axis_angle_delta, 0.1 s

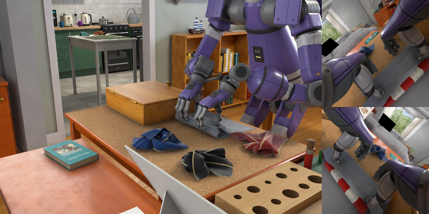R 401 -26 814, 5 0 -100, 96 26 5, 53, tips 16 7 122, 21 75 125, 4 75 125, -13 75 122. L 409 88 816, 5 0 -100, -97 26 -5, 52, tips 15 -8 123, 21 -75 125, 4 -75 125, -13 -75 122. Base. Camera 1189 924 1239, -54 -79 -30, -83 56 -1

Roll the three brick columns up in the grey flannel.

right position: -0.3 -0.1 -0.1; gripper: 4.5; thumb: -0.1 0.1 0.2; index: 0.0 0.1 0.0; middle: 0.0 0.1 0.0; ring: 0.0 -0.3 0.0
left position: -0.3 0.1 -0.1; rotation: 0.07 -0.98 -0.18 0.1; gripper: 5.3; thumb: -0.2 0.0 0.0; index: 0.0 0.0 0.0; middle: 0.0 0.0 0.0; ring: 0.0 0.0 0.0
